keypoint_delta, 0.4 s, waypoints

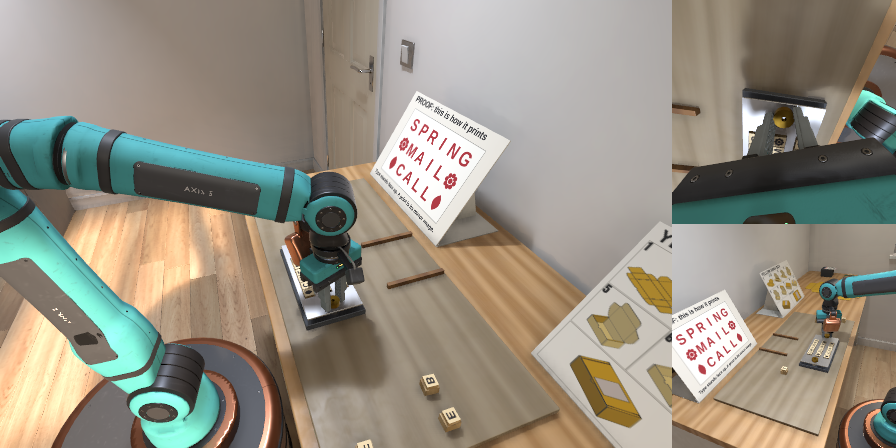R -19 541 496, 0 100 0, -75 0 -66, 26. Camera 1419, -1 58 81, 100 2 0

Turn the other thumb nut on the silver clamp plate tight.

R500500500498500457501500542
